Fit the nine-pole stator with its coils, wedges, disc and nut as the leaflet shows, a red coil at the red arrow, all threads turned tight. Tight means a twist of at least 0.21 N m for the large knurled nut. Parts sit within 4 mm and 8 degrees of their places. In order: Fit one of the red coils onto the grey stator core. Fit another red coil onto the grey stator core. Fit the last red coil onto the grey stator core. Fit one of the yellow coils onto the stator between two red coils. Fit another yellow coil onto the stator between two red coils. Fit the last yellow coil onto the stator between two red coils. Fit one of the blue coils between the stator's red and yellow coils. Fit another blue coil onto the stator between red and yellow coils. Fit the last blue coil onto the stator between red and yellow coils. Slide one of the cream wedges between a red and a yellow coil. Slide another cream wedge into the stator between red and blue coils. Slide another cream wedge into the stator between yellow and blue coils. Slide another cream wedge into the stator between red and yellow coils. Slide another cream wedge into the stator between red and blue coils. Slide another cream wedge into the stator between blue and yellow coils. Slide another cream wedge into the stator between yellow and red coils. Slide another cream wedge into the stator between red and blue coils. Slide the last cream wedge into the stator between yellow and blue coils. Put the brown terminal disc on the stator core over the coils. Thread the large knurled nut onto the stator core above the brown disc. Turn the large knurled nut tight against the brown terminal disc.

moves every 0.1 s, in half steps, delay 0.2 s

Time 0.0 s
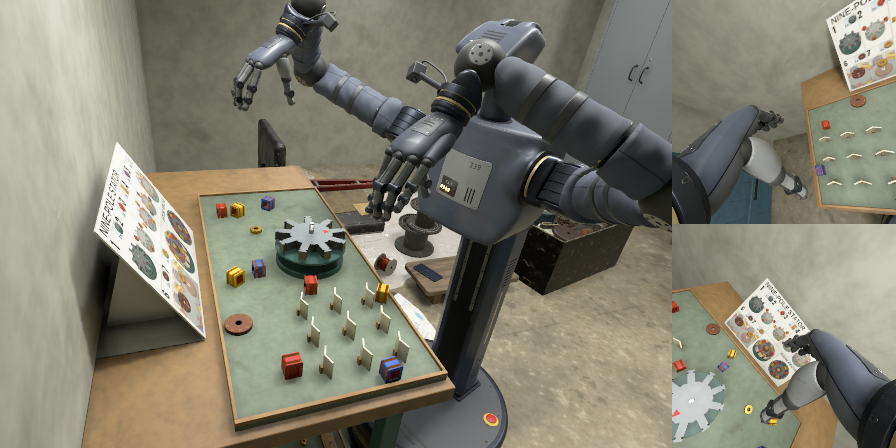C529 R467558483500600500422500437096t515488623i521606624m504606625r487607622l472604602e485553567 L531569399500600500577500563096t515512623i521394624m504394625r487393622l472396602e614548373

hold
B499500495
B495500482
R500500503 B491500464
L499498507 B487501448
B484501438
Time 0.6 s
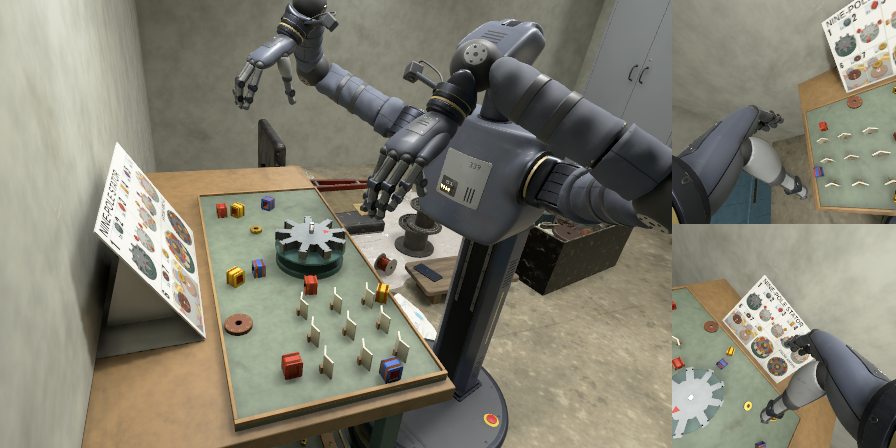C529 R468558491500600501419500441096t515488623i521606624m504606625r487607622l472604602e490553574 L527570403500600501581500559096t515512623i521394624m504394625r487393622l472396602e609548374

R501500506 B483501435
R502498501 B484501438
B486501445
B489501457
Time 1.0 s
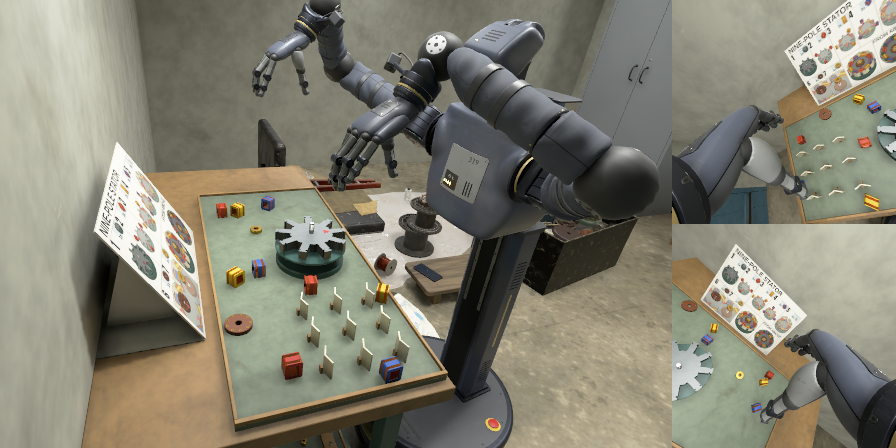C529 R474558522500600500410500457096t515488623i521606624m504606625r487607622l472604602e512553599 L515569425500600500590500543096t515512623i521394624m504394625r487393622l472396602e590548379

L500500497 B493500474
hold
R498502493 L501502493
L501502493
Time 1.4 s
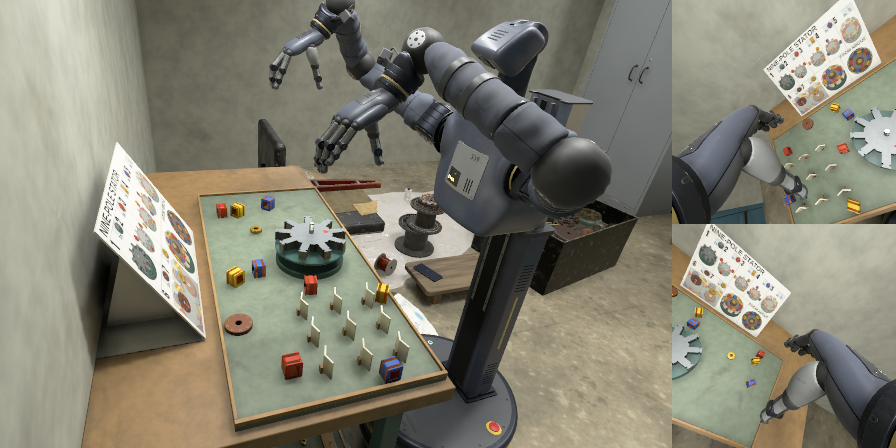C529 R479558536500600500406500466096t515488623i521606624m504606625r487607622l472604602e523553608 L512569436500600500594500535096t515512623i521394624m504394625r487393622l472396602e582548383

R500500497
hold
hold
hold
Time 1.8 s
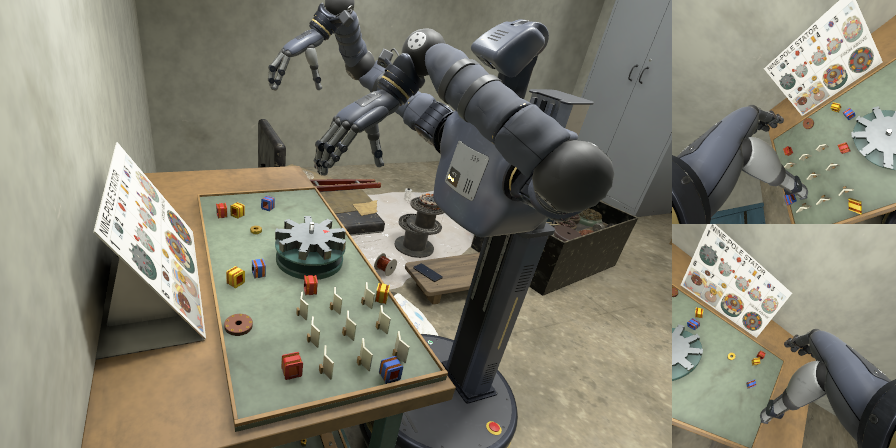C529 R479558534500600500406500465096t515488623i521606624m504606625r487607622l472604602e523553608 L512569434500600500594500535096t515512623i521394624m504394625r487393622l472396602e582548383

hold
hold
hold
hold
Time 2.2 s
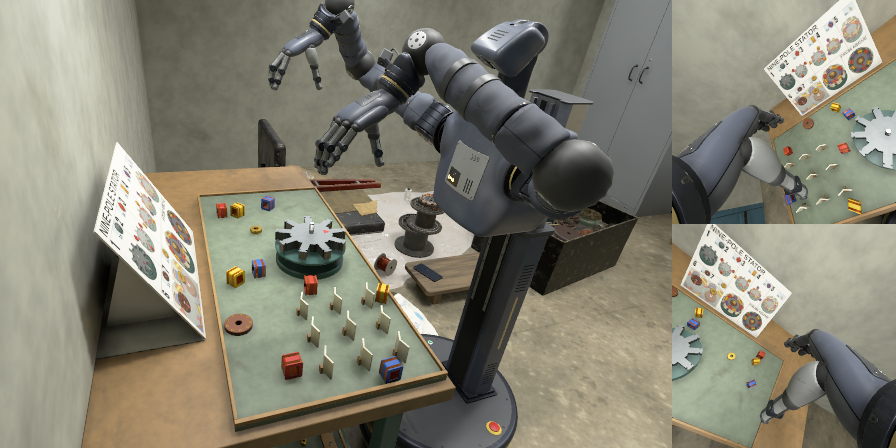C529 R479558534500600500406500465096t515488623i521606624m504606625r487607622l472604602e523553608 L512569434500600500594500535096t515512623i521394624m504394625r487393622l472396602e582548383

Li499500500m500510500r500504501
Li497500500m500534493r500524499l501512505
Li495500500m501555471r501557481l504543504
Li495500500m502548457r502559455l507562480
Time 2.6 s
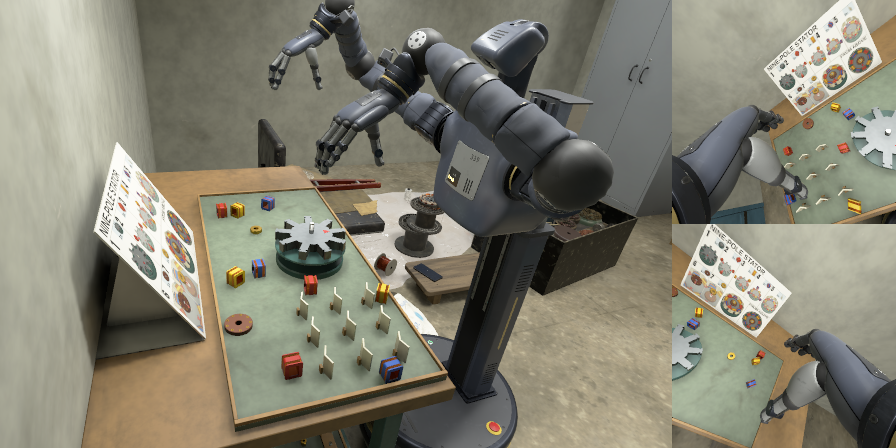C529 R479558535500600500406500465096t515488623i521606624m504606625r487607622l472604602e523553608 L512569434500600500594500535096t515512623i520394624m504408624r488402623l472399604e582548383

Lm502526462r503537450l505549456
Lm501507481r501510468l502521458
Lm500502493r501501489l500501477
Lm500500495l501500495
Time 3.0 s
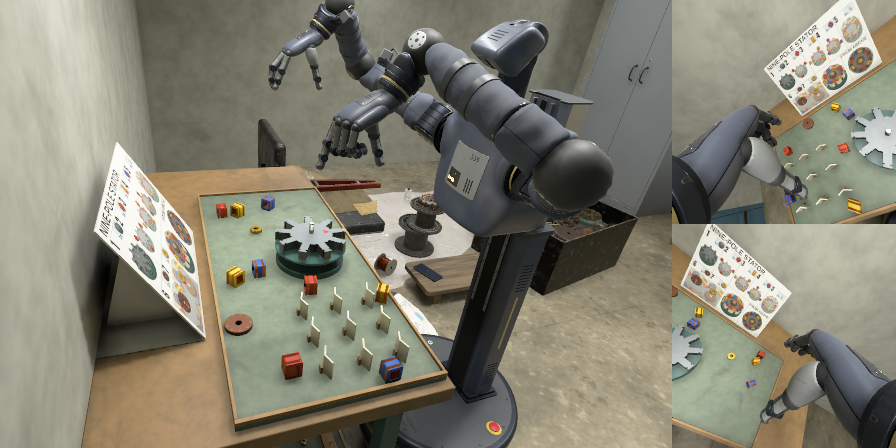C529 R479558535500600500406500465096t515488623i521606624m504606625r487607622l472604602e523553608 L512569434500600500594500535072t515512623i515395624m506456580r490460572l478463568e582548383

Lr500499496l501499497
hold
Lr500500498
Lr500500499l500500499
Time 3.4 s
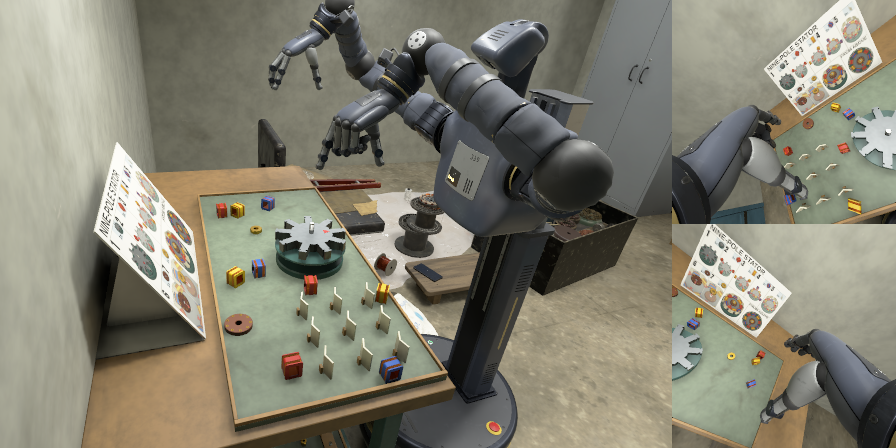C529 R479558535500600500406500465096t515488623i521606624m504606625r487607622l472604602e523553608 L512569434500600500594500535072t515512623i515395624m506456575r490460567l479461561e582548383

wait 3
Ri499500500m500496500
Ri497500500m500476497r500484501l500495502
Ri496500500m501450480r500456492l502471507
Ri495500500m502446456r502438465l506442491
Rm502467457r503453448l507442463
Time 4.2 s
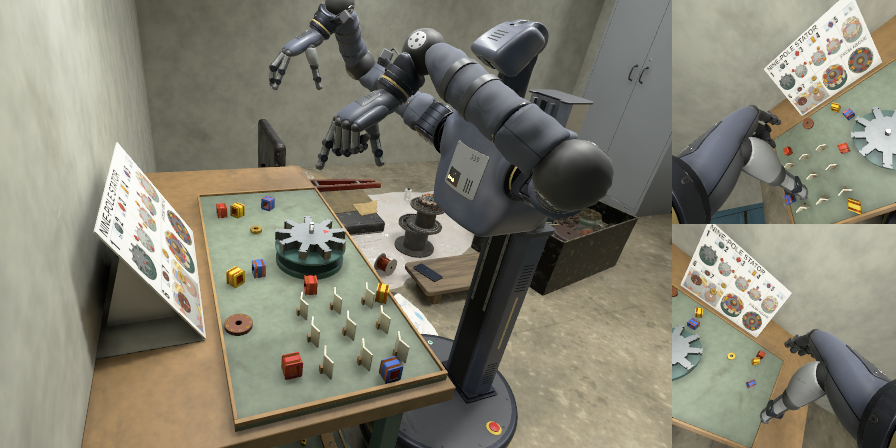C529 R479558535500600500406500465094t515488623i519606624m504589624r487596623l472600604e523553608 L512569434500600500594500535072t515512623i515395624m506456575r490460566l479461560e582548383

Rm501488475r502480458l505469455
Rr501497481l501493468
Rm500499495l500502488
Rr500500498l500500496
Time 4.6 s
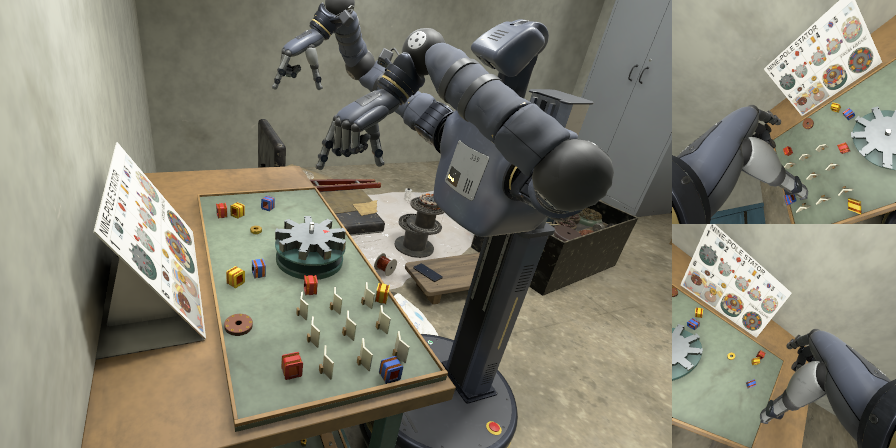C529 R479558535500600500406500465072t515488623i515605624m506544579r490539571l479538567e523553608 L512569434500600500594500535072t515512623i515395624m506456575r490460566l479461560e582548383

Rr500501497l500500498
Rr500500498
Rt500502501i500494502r500501498 Lt500498501i500506502
R491510498500508500500t500511502i500484502 L497500503498494499500t500489502i500516502
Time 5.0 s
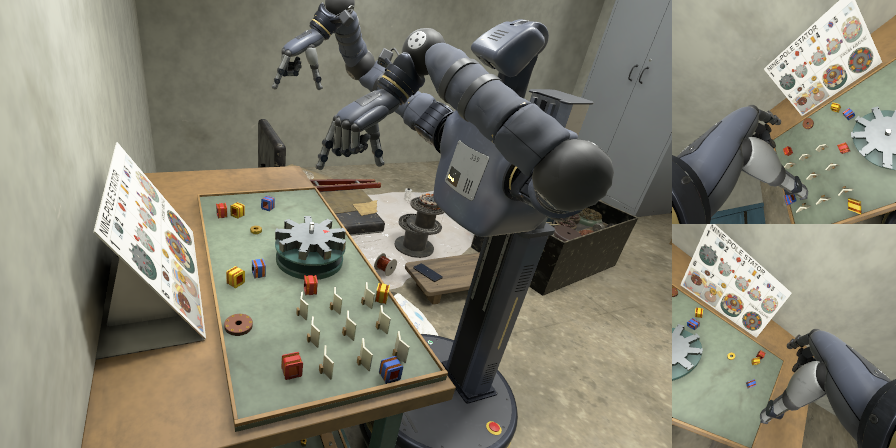C529 R479558535500600500406500465072t515488623i515605624m506544575r490540567l478539560e523553608 L512569434500600500594500535072t515512623i515395624m506456575r490460566l479461560e582548383

R478526495500520500500t500512501i500484501 L493500505496484499500t500488501i500516501
R455552492500540500500t500513501i500489500 L486512512491470495500t500487501i500511500
R431574490500562500500t500508500i500490499 L477530515486456492500t500492500i500510499e459456551
R418592488500574500500i500488500 L472556519483446489500i500512500e456440570
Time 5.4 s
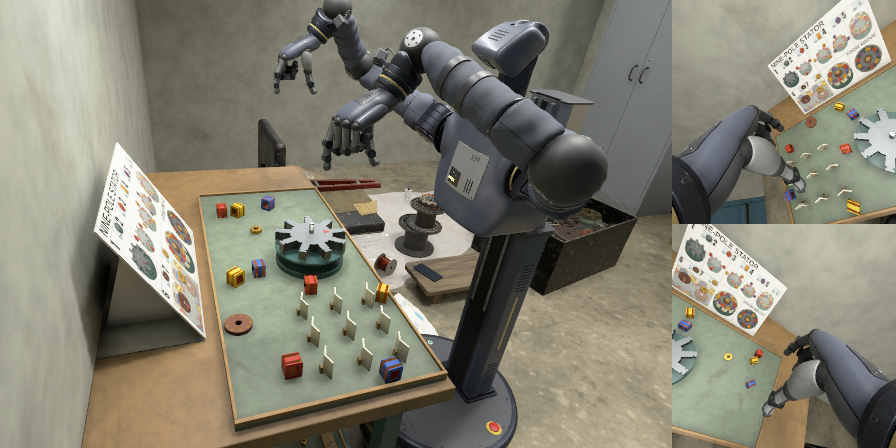C529 R474563534500600500402500481051t515500626i515588625m506544574r490541566l478539560e521553606 L511570435502600497589500546051t515500626i515412625m506456575r490460566l479461560e578546386

R412600485500580500500t500503498i500489500 L472576519484440487500t500497498i500512500e452442585
R412600485500582500500t500509499i500495500 L473590517487440484500t500491499i500505500e444454596
R410600484502582501500t500511500i500498500 L470596515488440483500t500489500i500503500e434472604
R410602484502582501500t500506500 L470598515488438483500t500488500i500502500e422508597
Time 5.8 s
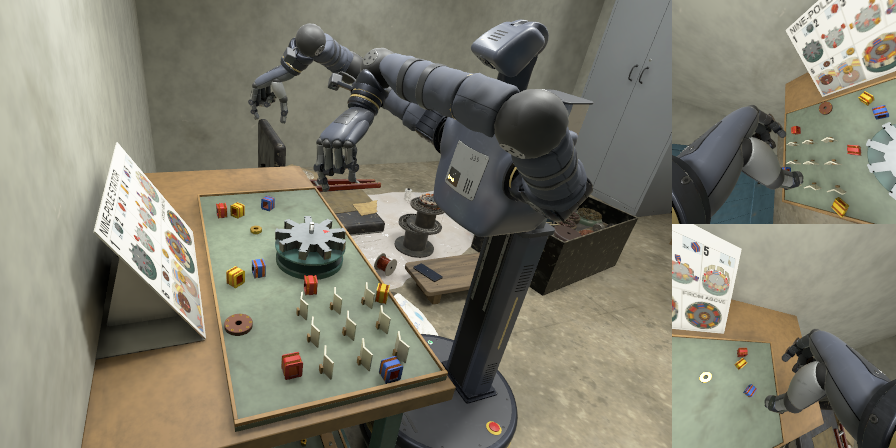C529 R456584531501600500407501538037t515507624i515576625m506544574r490541566l478539560e511555593 L505586439515598489562499579037t515493624i515424625m506456575r490460566l479461560e568534404

R410602484502582501500t500505500i501491499m500500499r500500499l500500499 L470598515491438482500t500495500i501507499m500500499e415546583
R419602486502574501500t499500500i500499500m501500500r500499500l501500500 L470600515493440479500t500501500i500501500m500500499e418572570
R433600487500562503500t500504500m500500501 L472600513496440479500t500499500i500502500
R458600492500542503500m500500501 L476598511498446483500t501486498i501511498m500500499r500500498l500500498
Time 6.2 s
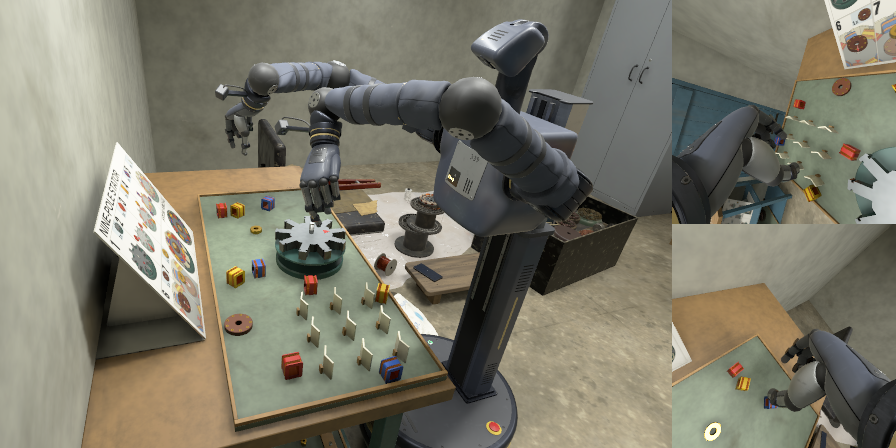C529 R437606528501600500444500583027t515515624i516571625m506544574r490540566l479539559e501561570 L499607442533594494519500598026t515484624i516429625m506456574r490460566l479461560e551542423

R481600498499520502500 L480598509500454484500t500499500i500499500m500500501r500500501l501500500
R494596501500508500500r500501500 L487594507500468490500t499500500r500500501
R499588502500502500500i500501500 L493588505501482496500t499504501i499492501r500500501l500500501
R501568498 L499566502e489556501
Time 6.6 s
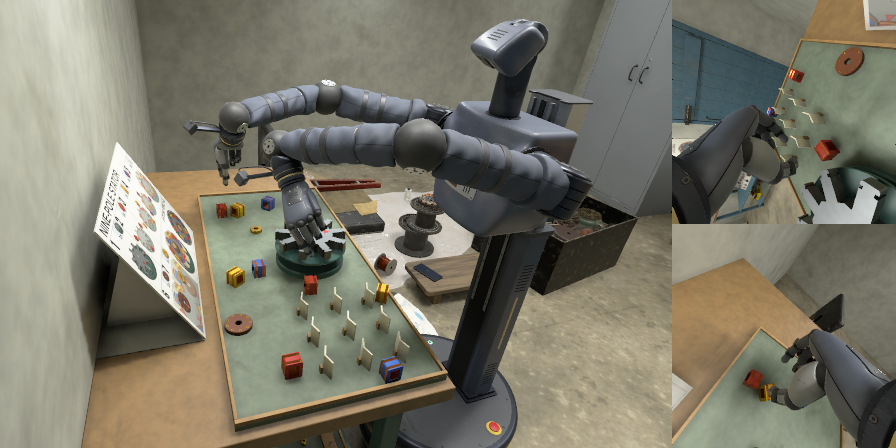C529 R431628527500600500462500592026t515518624i515575625m506544575r490540566l479539560e498573560 L495628445544589506485500599022t515480624i516429625m506457574r490460566l479461559e540563433

R501544498 L500542500500498500500e497542495
R501520498 L502522501
hold
R502500501 Lt500504500
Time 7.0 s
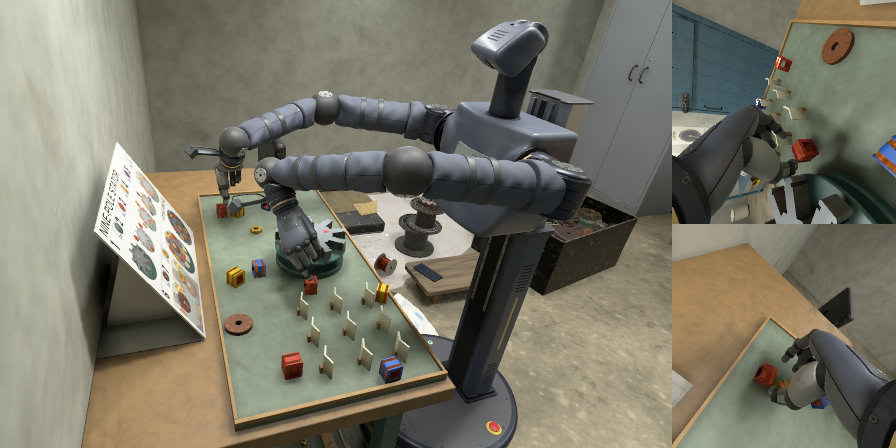C529 R431638527500600500462500592026t515518624i515575625m506544575r490540566l479539560e497578560 L495638445545589509481500598021t515478624i515426625m506456574r490460566l479461560e538572433

hold
L500500503t500506500
L500506503
L500512503t500506500
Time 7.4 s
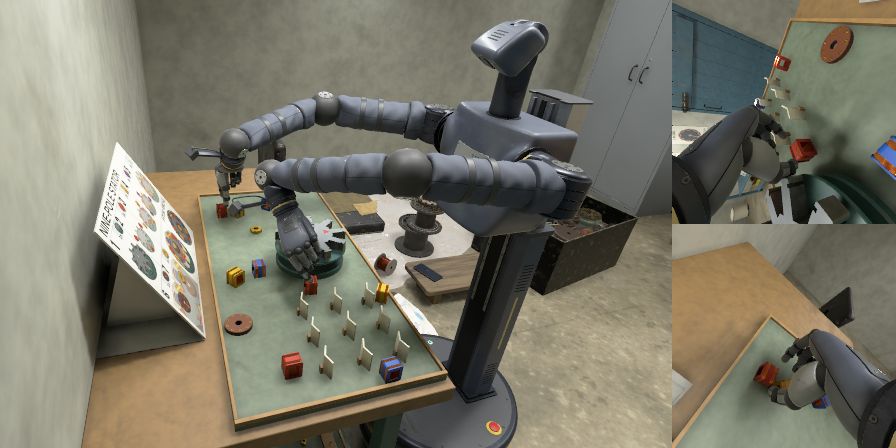C529 R431638527500600500461500592026t515518624i515575625m506544575r490540566l479539560e497578560 L495639445545589508481500598022t515478624i515426625m506456574r490460566l479461560e538573433

L502520504t500506500e501518496
L502524504e501522496
L502522504t499507500e498522499
L501516506
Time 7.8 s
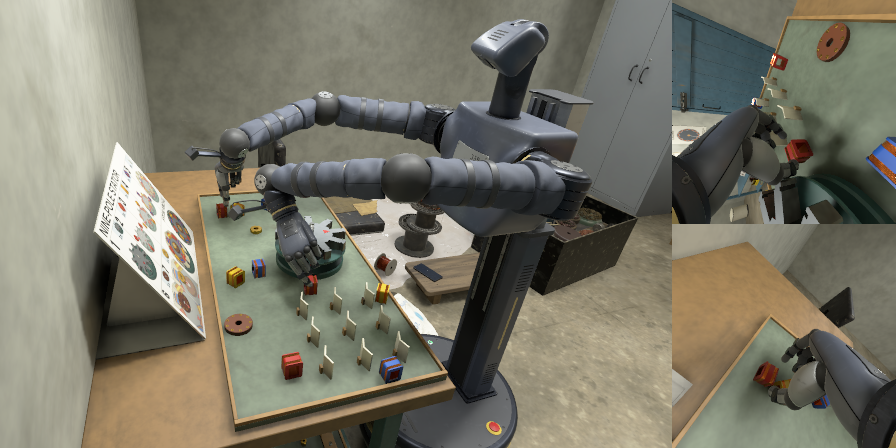C529 R431638527500600500462500592026t515518624i515575625m506544575r490540566l479539560e497578560 L495643445545589509481500598023t516479624i515426625m506456574r490460566l479461560e538576433

L501508506
Lt499505501
hold
Lt499505501
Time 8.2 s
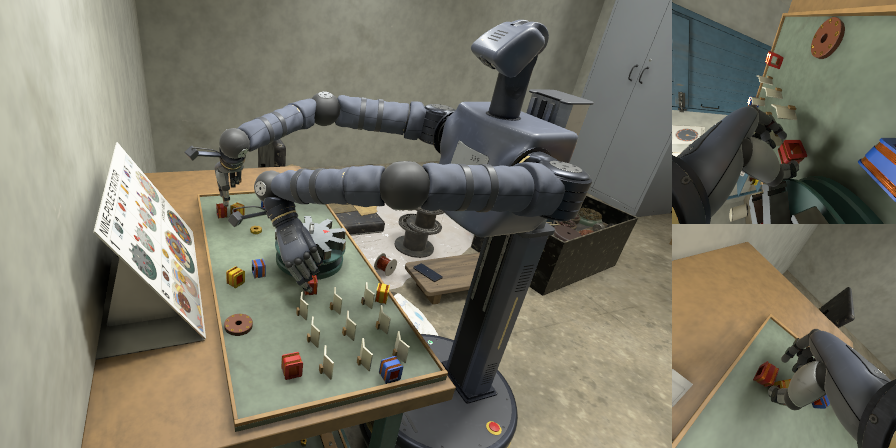C529 R431638527500600500462500592026t515518624i515575625m506544575r490540566l479539560e497578560 L495645445545589509481500598025t515481625i515426625m506456574r490460566l479461560e538578432

Lt499500500i500502500
L501502506t500494500i500504500
Lt500494500i500504500
Lt500495500i500504500
L500498500t500495500i500504500
R500500500 Lt500498500i499500500
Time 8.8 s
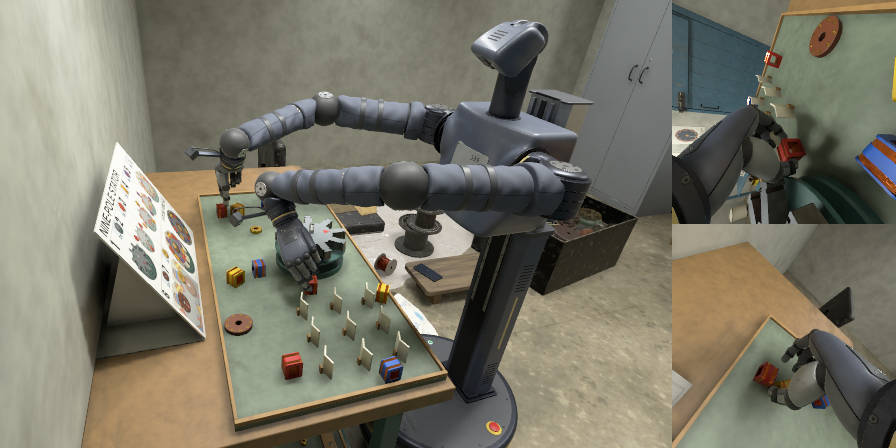C529 R431638527500600500462500592026t515518624i515575625m506544575r490540566l479539560e497578560 L495645445545589508481500598018t515476625i515429625m506456574r490460566l479461560e538578433

Lt500493498i500506498m500500499r500500499
Lt501486496i502514497m500500497r500500497l501500497
Lt502480494i503520494
Lt501481494m500500497r500500497
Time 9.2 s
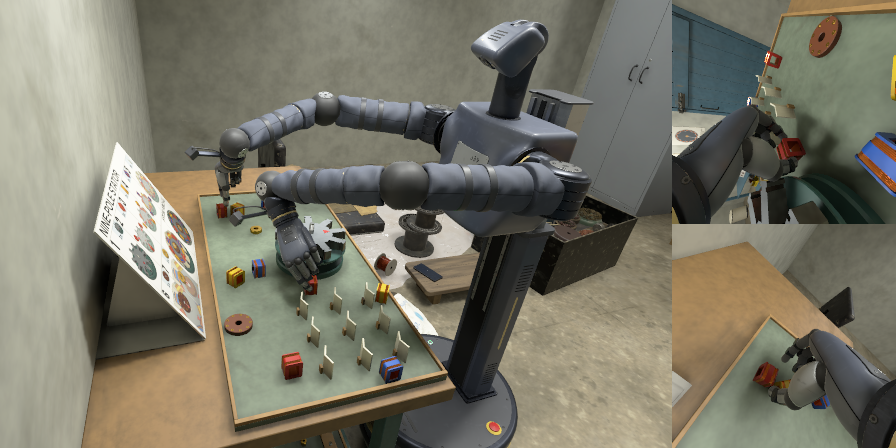C529 R431638527500600500462500592026t515518624i515575625m506544575r490540566l479539560e497578560 L495645445545589508482500598015t515473625i515430625m506456574r490460566l479461560e538578433

Lt501481494i502520494m500500497r500500497l501500497
L500488500m500500497r500500497
L500470500m500500497r500500497e503472500
L500442500m500500497r500500497l500500498e506446502
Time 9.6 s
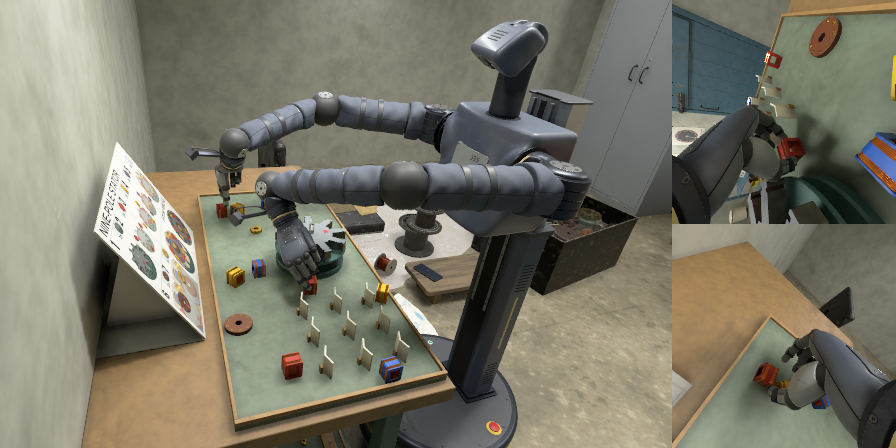C529 R431638527500600500462500592026t515518624i515575625m506544575r490540566l479539560e497578560 L495645445545589508482500598014t515473624i515431625m506456570r490460562l479461555e538578433

L502418501500502500500e507428508
L505410507500512500500m500500497r500499498l500499498e512424504
L509420515500526500500e514434498
L516448528501550498500e515456484
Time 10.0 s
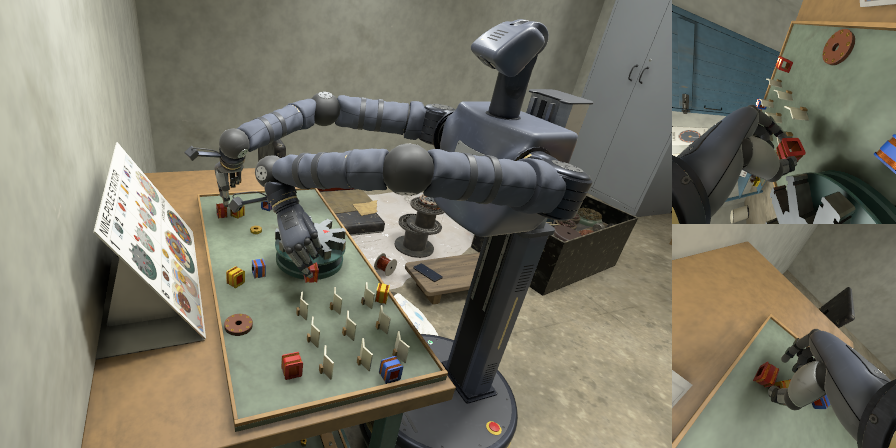C529 R431639527500600500462500592026t515518624i515575625m506544575r490540566l479539560e497578560 L495631445545589507483500599014t515473624i515431625m506456566r491460559l479461553e539564433

L526474541501574498500m500499498r499499499l500499499e514478470
L530490549500588500500e516472474
L531496553499594502500e520448491
L536498554500594500500r500499499l500499499e523446490
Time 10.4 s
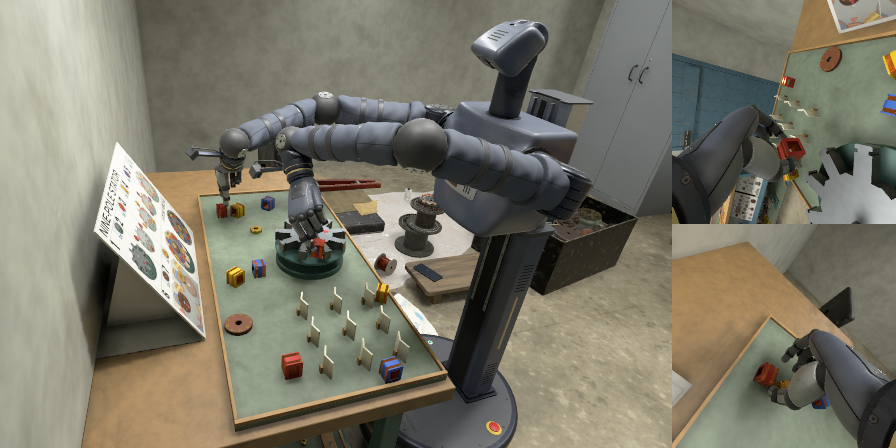C529 R431639527500600500462500592026t515518624i515575625m506544575r490540566l479539560e497578560 L499622452544589488527500596014t515473624i515431625m506456564r490459557l479459552e543556429

L537500553501594498500e524456483
L537500550501594498500e521474471
L538500549501596498500e520486462
L539500547500596500500e524488458
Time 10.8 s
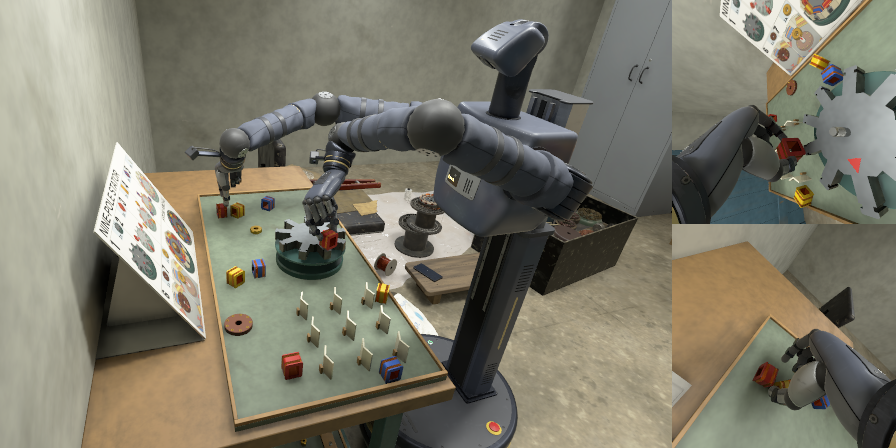C529 R431638527500600500462500592026t515518624i515575625m506544575r490540566l479539560e497578560 L506622462525589462583500555014t515473624i515431625m506455563r490458556l478458551e547547426

L539500547502594501500e526486454
L538500546503594500500e530492447
L536500544501594498500e532498441
L537500543501594498500e536506436
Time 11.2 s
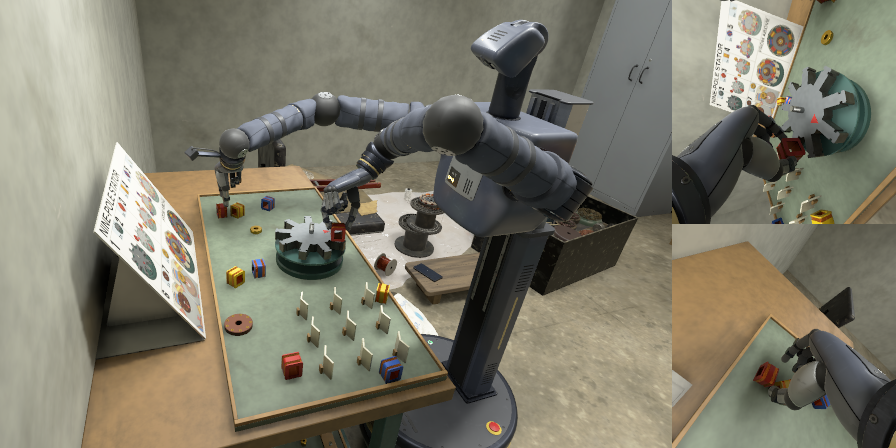C529 R431638527500600500462500592026t515518624i515575625m506544575r490540566l479539560e497578560 L513622472494589455599500487014t515473624i515431625m506455563r490458556l478458551e553544416

L536500542501594498500e538512433
L534502538503590500500e537514438
L529504534503582500500e533512449
L520522523501558498500e514522467
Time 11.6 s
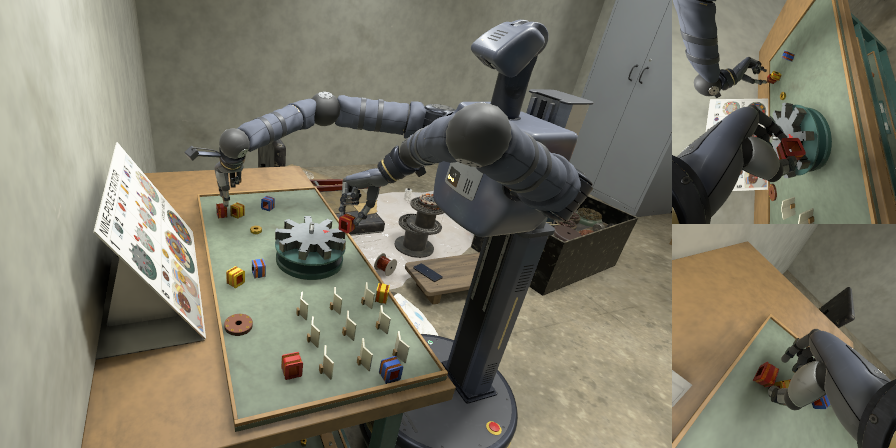C529 R431638527500600500462500592026t515518624i515575625m506544575r490540566l479539560e497578560 L520622482466589469566499425014t515473624i515431625m506455563r490458556l478458551e560545403

L508544512501532498500e494538485
L501550506501514498500e484542495
L499540502e485536496
L500522500e491522498
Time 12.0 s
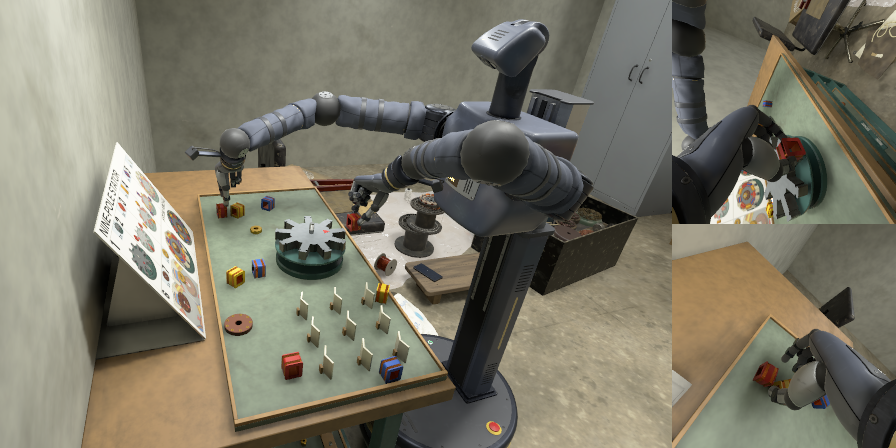C529 R431639527500600500462500592026t515518624i515575625m506544575r490540566l479539560e497578560 L524628487457589484534499406014t515473624i515431625m506455563r490458556l478458551e560552399

L501508498t500481494r500499499e497510497
Le500504497
hold
hold
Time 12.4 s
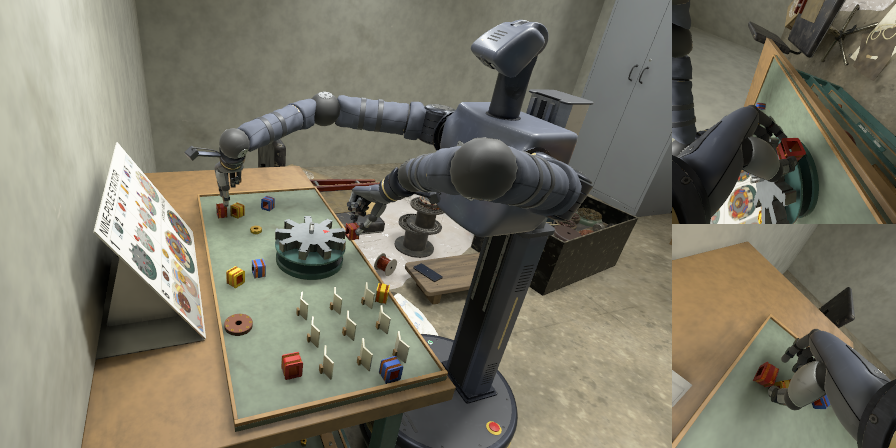C529 R431638527500600500462500592026t515518624i515575625m506544575r490540566l479539560e497578560 L524632487457589485533500406014t515473624i515431625m506455563r490458556l478458551e559555399

R500506500 L497500497500502503500
R500514500 L492502494501502506500
R500522500 L489502491501502506500
R500526500 L486500492
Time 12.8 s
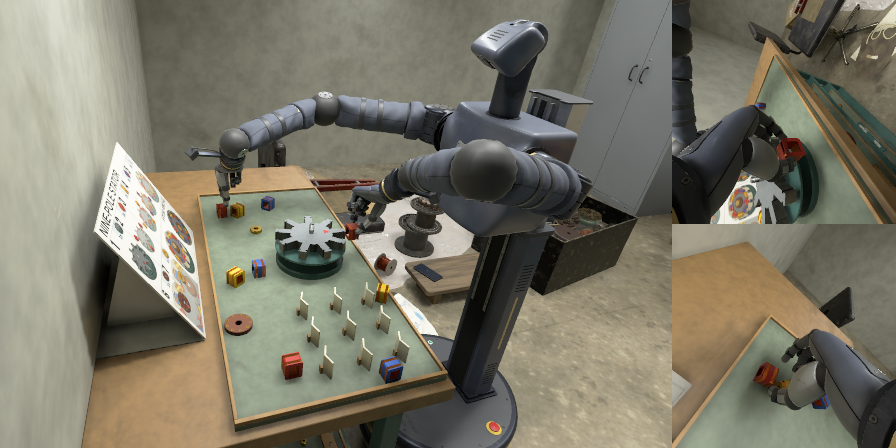C529 R431639527500600500462500592026t515518624i515575625m506544575r490540566l479539560e497579560 L523632487456589485533500405014t514473624i515431625m506455563r490457556l478458551e559556398

R502522501 L482500493
R500514503 L478500492
R499508502 L473498492
L470498489e502486507
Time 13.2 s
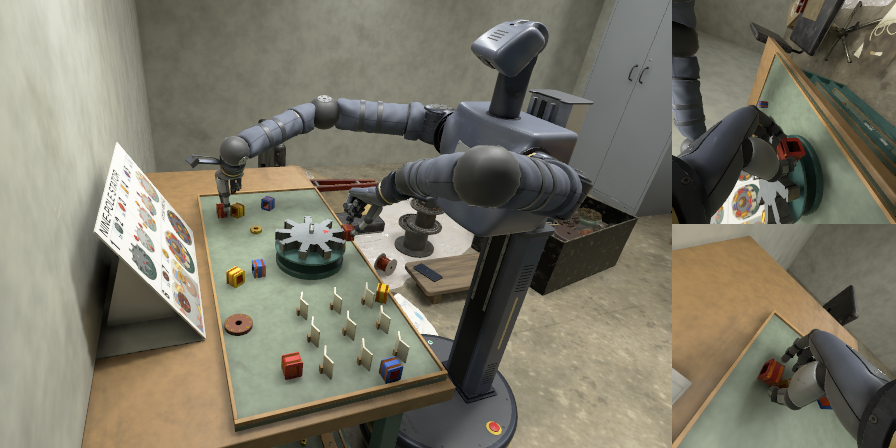C529 R431644527500600500461500592026t515518624i515575625m506544575r490540566l479539560e497581559 L520632485454588486532501405015t514473624i515431625m506455563r490457556l478458551e560556397

L475500490e502486504
L479500494e500494503
L488500496e501500498
hold
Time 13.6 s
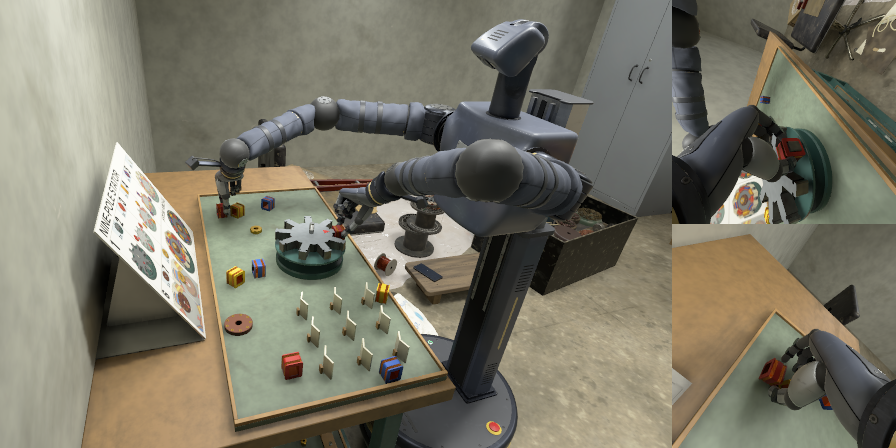C529 R430645527500600500462500592026t515518624i515575625m506544575r490540566l479539560e497581559 L514632483454588485532501405015t514473624i515431625m506455563r490457556l478458551e560554397

L500498500
hold
Rt500502500i500498500 Lt501484496i503517496
Rt500505500i500495500 Lt500493499i501507499
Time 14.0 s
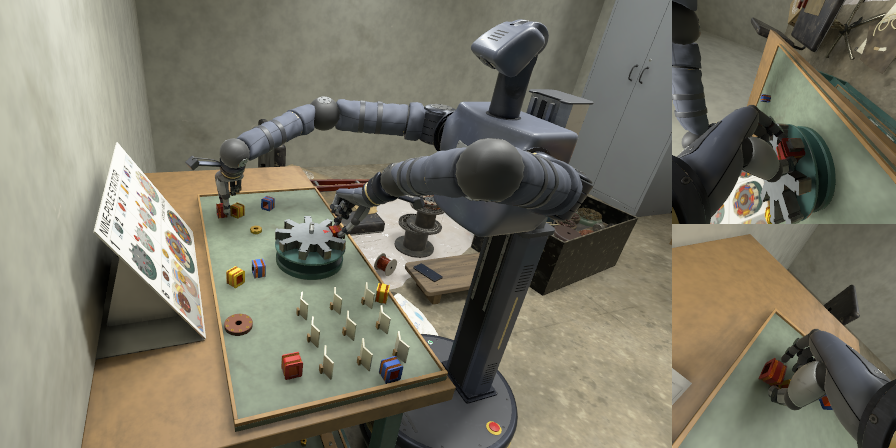C529 R430645527500600500461500592026t515518624i515575625m506544575r490540566l479539560e497581559 L513632483454588486532501405015t514473624i515431625m506455563r490457556l478458551e561554397

L498500499t500501500i500499500
R500502500t500504500i500495500 Lt500502500i500498500
Rt500504500i500495500 Lt500503500i500497500
Rt500504500i500495500 L500492500t500504500i500497500
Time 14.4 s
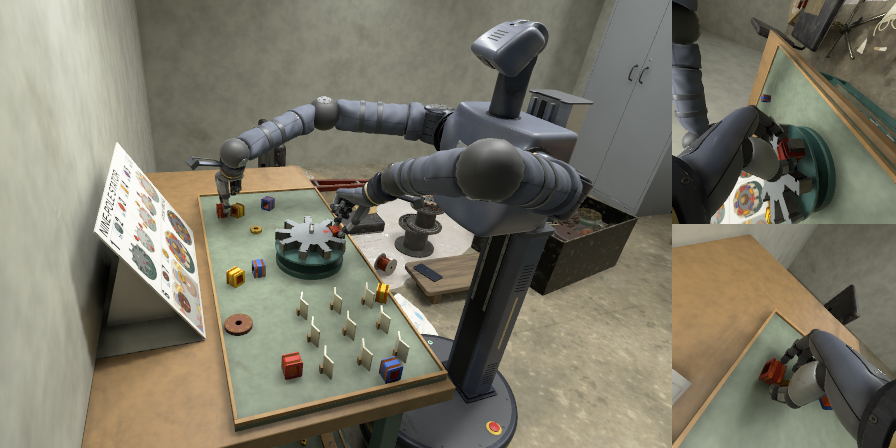C529 R430645527500600500462500592020t515522624i515571625m506544575r490540566l479539560e497581559 L513632483454588486532501405017t515474624i515430625m506455563r490457556l478458551e561554397

Rt500499500i500495500 L500480500t500506500i500495500m500501504r500501504l500501503
Rt500505499i500494499m500500499r500500499l500500499 L500470497500498500500i500498500m500502507
Rt501514497i502487496m500500497r500500497l500500498 L499468489500494497500i500499500m500502507r500502507l501502506
Rt502522494i503482494l500500497 L494476467502484494500m500500506r500501504l500501504
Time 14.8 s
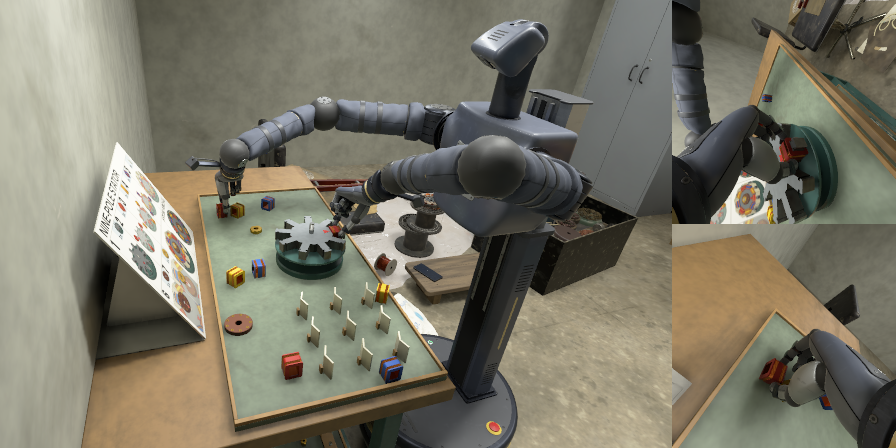C529 R430645527500600500462500592018t515523625i515568626m506544575r490540566l479539560e497581559 L512630483454588485532501405024t514479624i515425625m506456565r490458558l478459552e562551397

R501498498m500500497r500500497 L487490443503472493500t501501500m500499504r500500504l500500503
R501488498t502521494i502481494m500500497r500500497l501501497 L481498421506462489500m500499503r500500502l500500502
R501474498m500500497r500500497 L480500407507456488500r500500502e543496465
R505454497499492502500m500500497r500500497l501501498 L479500401507454488500r500500502
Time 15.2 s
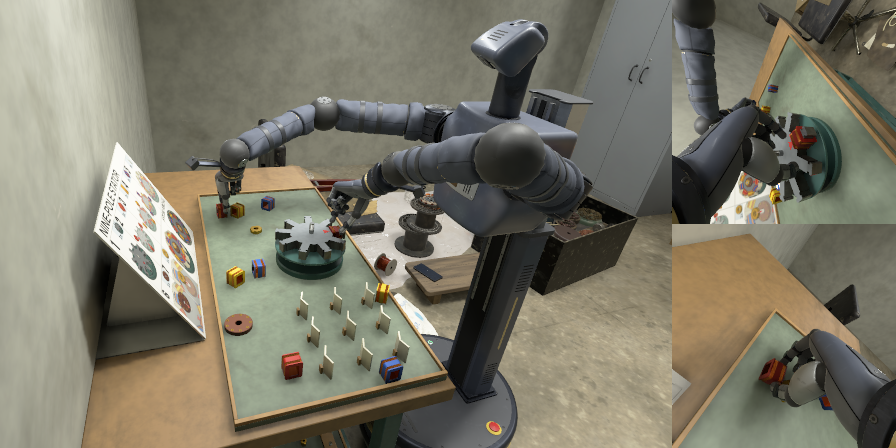C529 R431645527500600500461500592015t515525624i516566625m506544571r490540563l479539557e497581559 L511626474461590481546501411026t515481624i515425625m506457573r490459563l478460557e568548393

R515438491499480502500m500500497r500500497l500500498 L479502401509454489500r500500502l500500501
R531446481500460500500 L479508401510452490500
R546466468500440500500m500500497r500501497l500500498 L479514401510452490500e534516471
R555484460500424500500 L479516401510454490500l501501501e530514475
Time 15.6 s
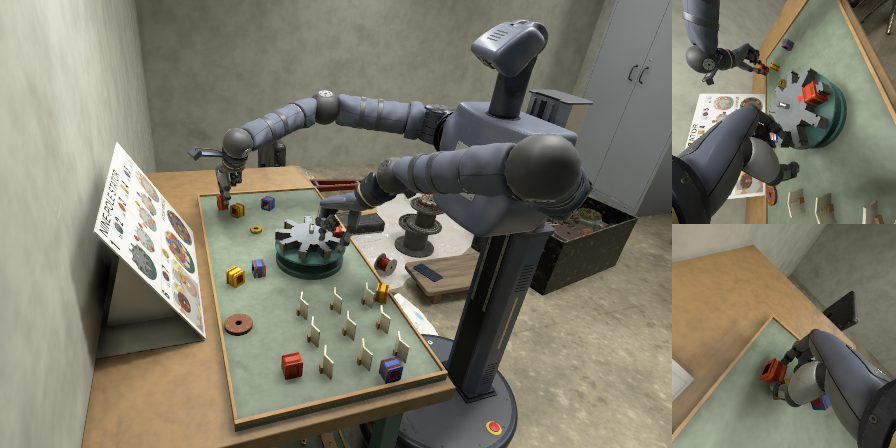C529 R433635526500600500452500588015t515525624i515566625m507544567r491540559l479540554e498575566 L506626452477594476574501432026t515482624i515425625m506457574r490459566l478460559e578550385

R561494456500418500500m500500497l500501499 L479516401511454493500e530518475
R564500456500416500500m500501498r499501499l500501499 L479518401512454494500e530532473
R563500453500414500500 L479516398514454496500e527546473
R563498453498414499500 L480518397513452497500e527538476
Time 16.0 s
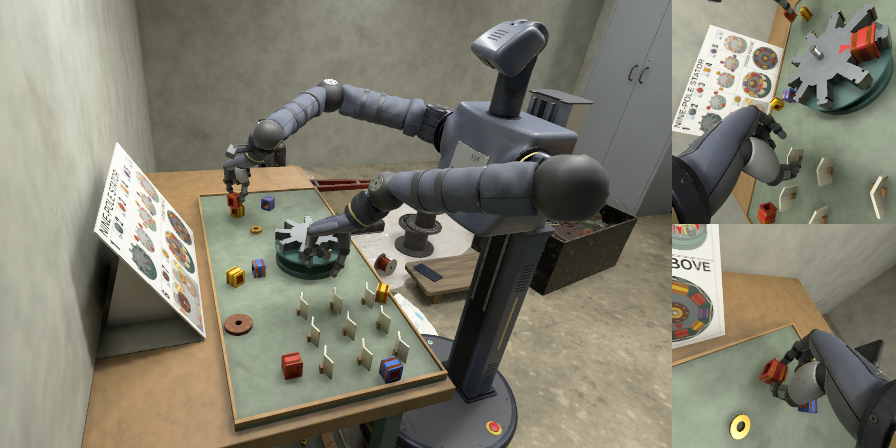C529 R445632517499600500412499548015t515525624i515566625m507544564r491541557l479540552e501571579 L502630431491597479593500462026t515482624i515425625m506457574r490459566l479461560e584555379

R562498455498416499500r500502499l500501499 L482518398514452498500e521526483
R562498458498416499500 L482516401514454498500
R561500456498416499500 L481516400513454500500
R559500455498418499500 L481518403512456502500
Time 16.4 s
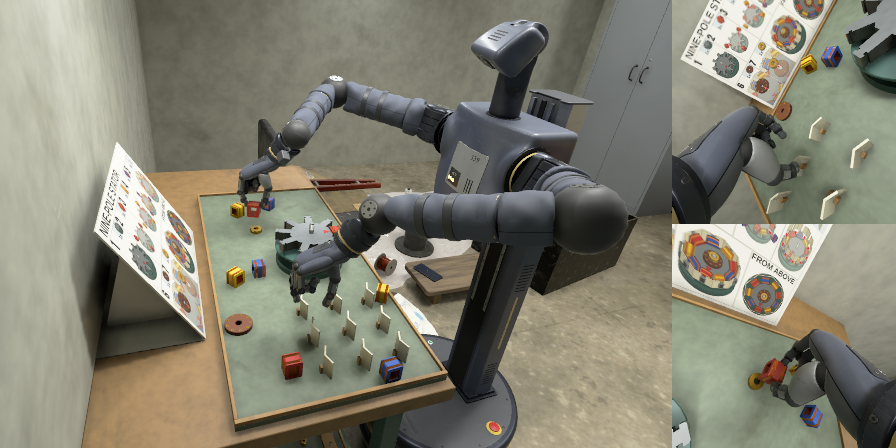C529 R458632507500600500401500486015t515525624i515566625m507545563r490543556l478541551e505571589 L498634409499599489600500497026t515482624i515425625m506456574r490459566l479461560e589562375

R557500458498422499500 L483518409512458504500
R542498470498440499500 L488512429510466503500e503512497
R526498480498460499500 L494506454506478502500e500502500
R512498489498480499500 L496502479502490501500
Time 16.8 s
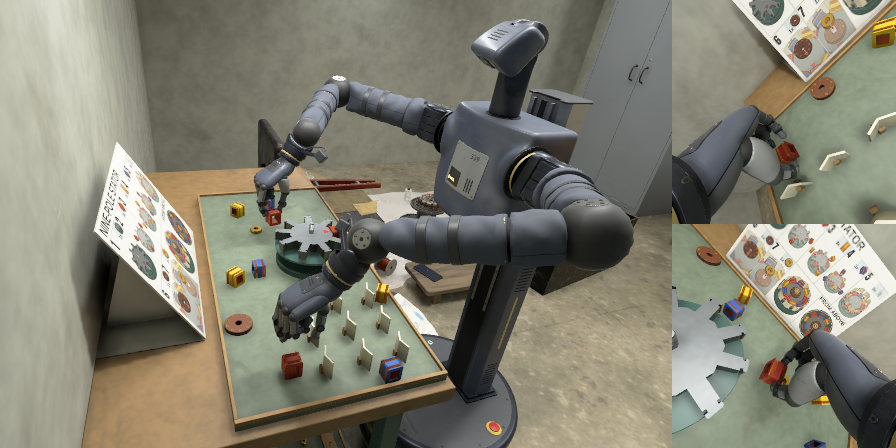C529 R471632498500600500426500433015t515525624i515566625m507545563r490543556l478542550e507572593 L494638389500600499596500529026t515482624i515425625m506456574r490459566l479461560e591566373

hold
R500500500
hold
R500500500500500500500 L500500500
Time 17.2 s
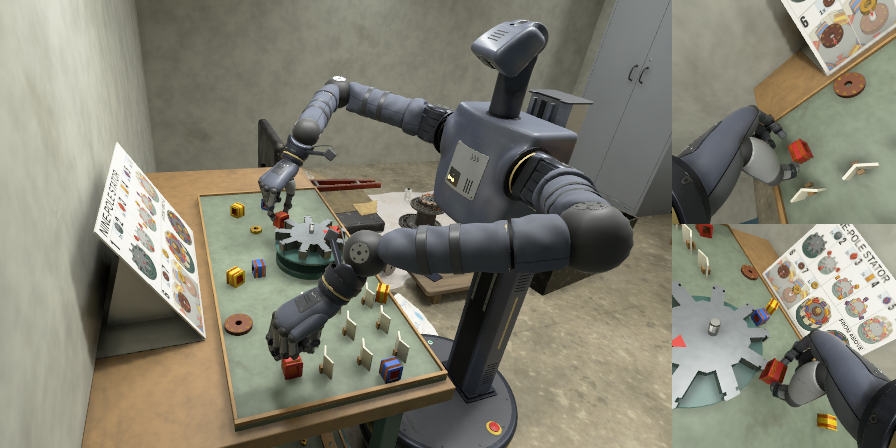C529 R473632496500600500435500424015t515525624i515566625m507545563r490543556l478542550e507572593 L493638385500600500594500535026t515482624i515425625m506456574r490459566l479461560e591566373

R501500498498498499500 L501506498
R505502497497496497500 L501514496
R509502495 L501522496
R512500492 L501526498
R516500487t500520494 L502522501
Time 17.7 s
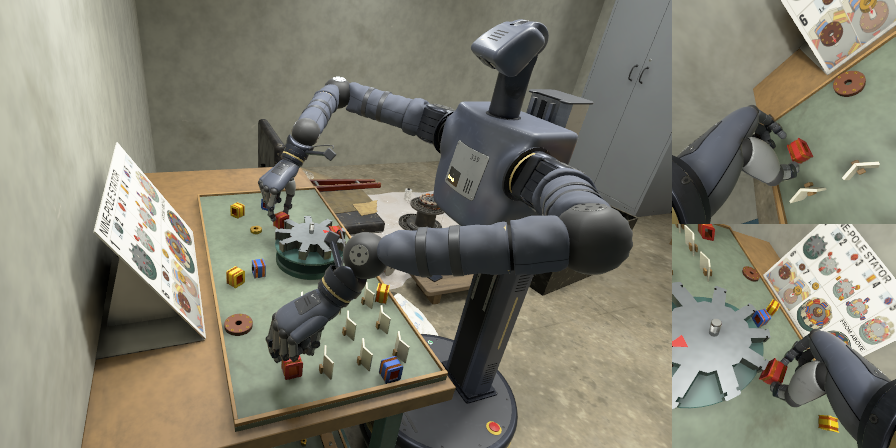C529 R474632495501600498436500423015t515525624i515566625m507545563r490543556l478542550e507573593 L493641384500600500594500535026t515482624i515425625m506456574r490459566l479461560e590567373

R519500482e494492488 L500516500
R522500482
R525498482 L500502500
R522498482
